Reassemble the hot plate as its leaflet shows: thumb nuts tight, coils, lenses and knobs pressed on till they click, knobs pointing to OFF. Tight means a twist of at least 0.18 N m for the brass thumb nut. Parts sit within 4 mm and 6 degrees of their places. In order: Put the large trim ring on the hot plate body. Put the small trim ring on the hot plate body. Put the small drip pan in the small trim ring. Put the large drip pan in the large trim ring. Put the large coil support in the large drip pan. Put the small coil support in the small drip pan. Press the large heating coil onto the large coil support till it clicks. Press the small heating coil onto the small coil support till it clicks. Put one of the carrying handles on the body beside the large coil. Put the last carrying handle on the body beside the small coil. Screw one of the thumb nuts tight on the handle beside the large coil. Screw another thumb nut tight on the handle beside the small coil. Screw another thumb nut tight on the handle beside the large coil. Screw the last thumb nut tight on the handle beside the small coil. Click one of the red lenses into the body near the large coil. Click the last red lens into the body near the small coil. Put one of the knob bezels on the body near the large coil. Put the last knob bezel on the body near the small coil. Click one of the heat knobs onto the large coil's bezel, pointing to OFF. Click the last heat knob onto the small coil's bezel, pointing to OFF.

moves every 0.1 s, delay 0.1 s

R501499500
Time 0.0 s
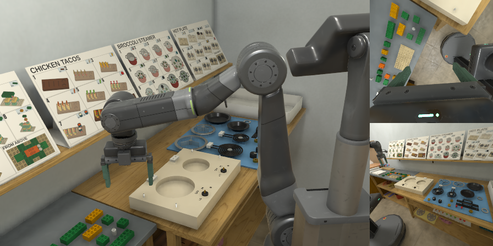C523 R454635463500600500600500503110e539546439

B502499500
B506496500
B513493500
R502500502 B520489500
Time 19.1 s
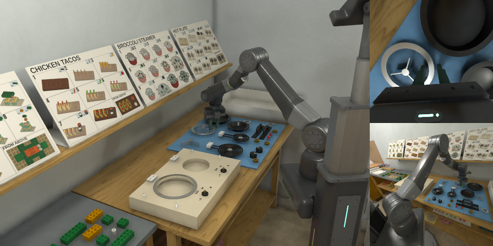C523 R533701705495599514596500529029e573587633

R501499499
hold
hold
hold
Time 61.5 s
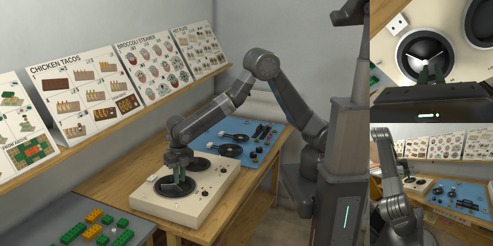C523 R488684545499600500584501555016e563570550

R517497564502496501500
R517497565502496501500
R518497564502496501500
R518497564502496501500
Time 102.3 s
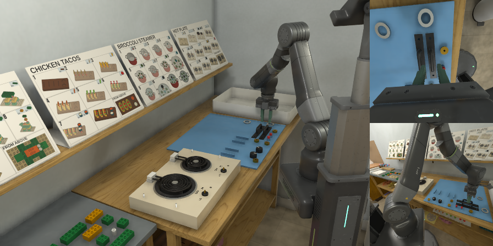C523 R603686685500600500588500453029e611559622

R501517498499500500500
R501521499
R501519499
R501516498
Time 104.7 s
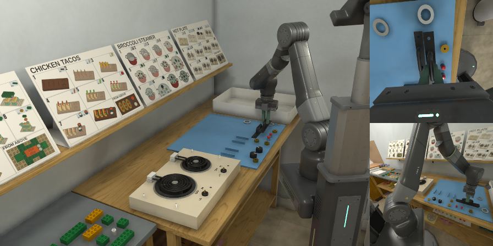C523 R600684681500600500589500455011e610558618

R467484459500489500500
R463489454500486500500
R461493451500486500500
R460495451499487500500
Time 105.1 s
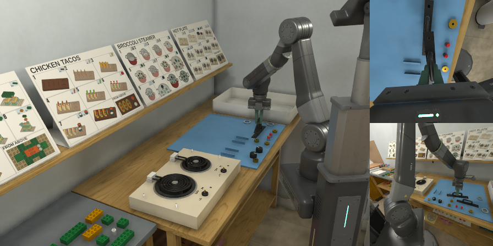C523 R585679662501600500596499473011e607552603

R460496451499487501500
R460496451499486501500
R461496451500486501500
R460496451500487501500
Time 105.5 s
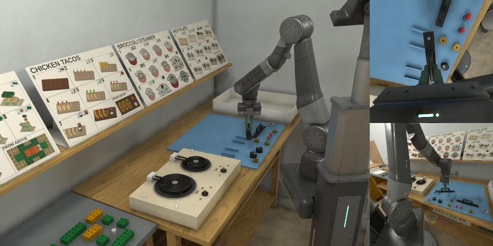C523 R570677644501600500600499490011e605550594

R460496451499487501500
R460495451499487500500
R460495451499487500500
R460496451499486501500
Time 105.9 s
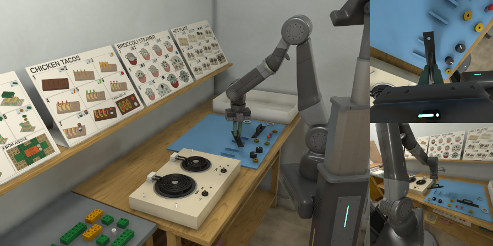C523 R553675622501600501600499509011e602549584

R460496451499486501500
R460496451499487500500
R460496452499487500500
R460496452499487501500
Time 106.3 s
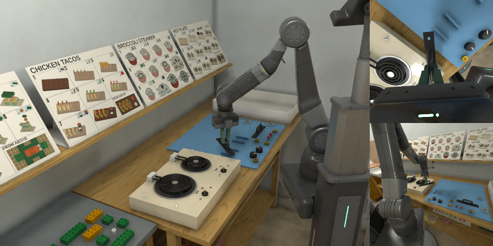C523 R536674601501600500596499529011e597549576

R460496452499487501500
R460496451500487501500
R459496451500487500500
R459496452499486500500
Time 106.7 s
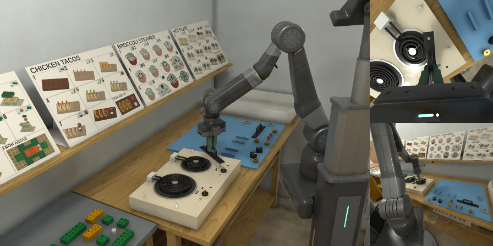C523 R517672577501600501587499549011e587553566

R459496452499486501500
R460496452499487501500
R460496452499487500500
R459496452499487500500
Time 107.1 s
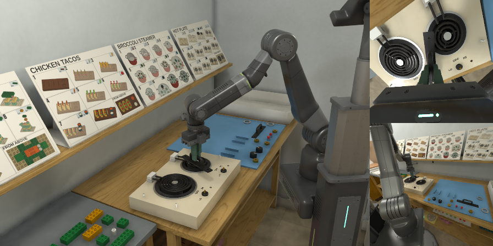C523 R503670558500600500577499564011e580557559

R460496452500487501500
R461496453500487501500
R463497455499487500500
R466498459499487500500
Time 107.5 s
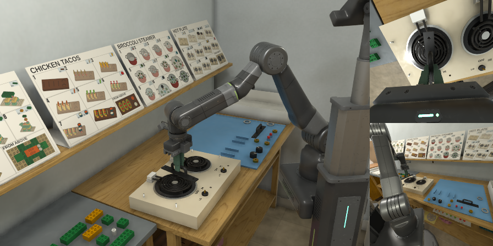C523 R484669535501600501561499579011e566569546

R471500465500488501500
R476503471500489501500
R481506478499493501500
R486509484499497500500
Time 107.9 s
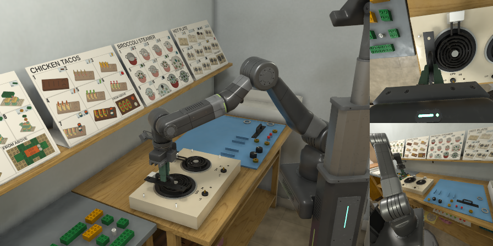C523 R473670521500600500548500588011e558579539

R491511490500499500500
R495513493
R498512497
R500510500
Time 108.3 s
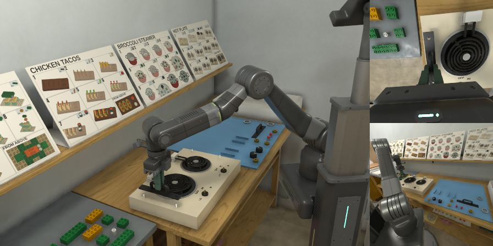C523 R470676517500600501547499588011e554584536

R501505501
hold
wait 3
R501499502
R501499503
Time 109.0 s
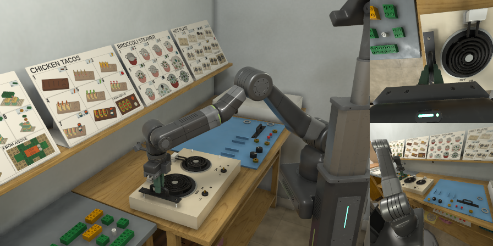C523 R470677517500600501547499588011e554584536

hold
hold
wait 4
R501502501
R500506501
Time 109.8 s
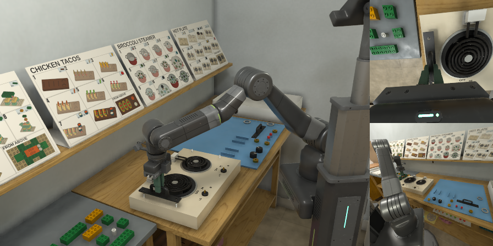C523 R470677518500600501547499588011e554584536

R500508501
R500507501
R501505501
R501503501
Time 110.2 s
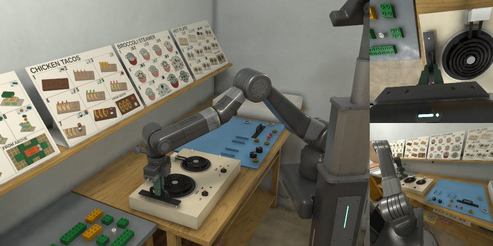C523 R469680518500600501547499588011e553586536

R501501501
hold
hold
R501502501
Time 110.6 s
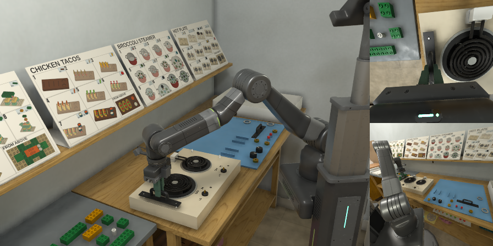C523 R469682518500600501547499588011e553586535

R501506501
R501507501
R501505501
hold
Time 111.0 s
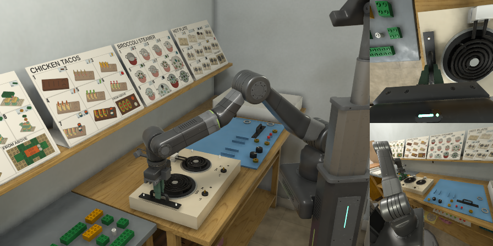C523 R469684518500600501547499588011e552587535

hold
hold
R501500501499500500515
hold
R501499501500500500500
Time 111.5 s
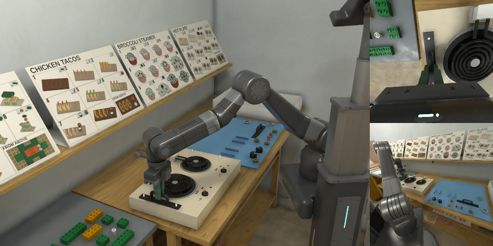C523 R469685518500600500547500588011e552587535

hold
hold
hold
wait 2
R501490501
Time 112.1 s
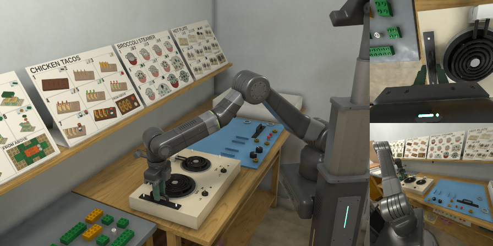C523 R469685518500600500547500588026e552587535

R502481502
R506474508
R512474516500499500500
R524481531500493500500
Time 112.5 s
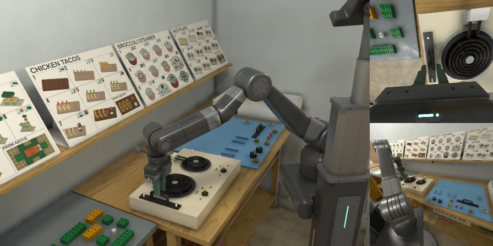C523 R470678519500600500547500588026e554584537

R533489543500487500500
R538495550500485500500
R539500551500486500500
R539502551500487500500
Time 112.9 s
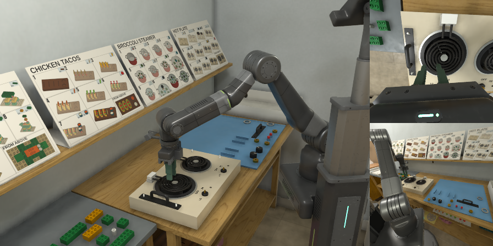C523 R482673535500600500533500594026e564571546

R539502551500487500500
R539502551500487500500
R539502551501487499500
R539502551501487499500
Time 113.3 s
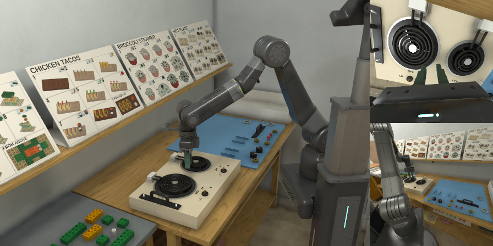C523 R500674560500600499511501599026e576559560

R539502551500487500500
R539502551500487500500
R539502551501487500500
R539502551501487500500
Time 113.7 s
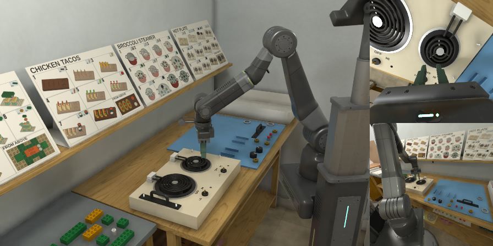C523 R514675580500600499494501600026e583555567

R539502551501487500500
R539502551501487499500
R539501551500486499500
R538502551500487500500
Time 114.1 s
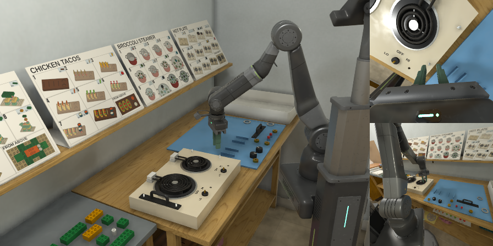C523 R532676604500600500472500596026e592551578

R538502551501487500500
R539502551501487500500
R539502551501487499500
R538502552501487499500
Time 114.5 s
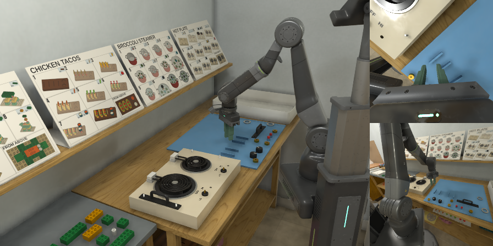C523 R546677624499600499456501590026e596551585

R538502552501487500503
R539502551501487500500
R539502551501487499500
R539502552501486499500
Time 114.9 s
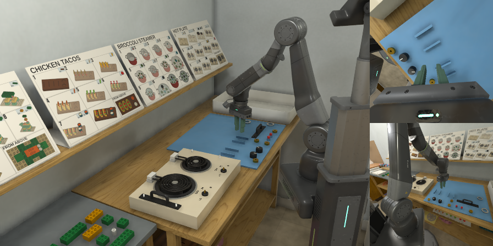C523 R564679649499600499437500578026e601552598

R538502551501487500500
R536502548501488500500
R534502545501489499500
R530502540501490499500
